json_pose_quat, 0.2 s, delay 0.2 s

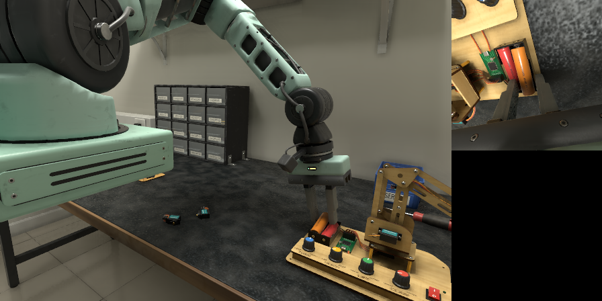R 609 -318 796, 4 -21 -98, 9 97 -21, 26. Camera 94 -435 1041, 80 56 -22, 58 -81 2
{"arm": {"position": [0.609, -0.318, 0.796], "rotation": [0.023, 0.041, 0.993, -0.106], "gripper": 0.026}}

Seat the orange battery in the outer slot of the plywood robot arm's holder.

{"arm": {"position": [0.612, -0.316, 0.805], "rotation": [0.006, 0.037, 0.995, -0.097]}}
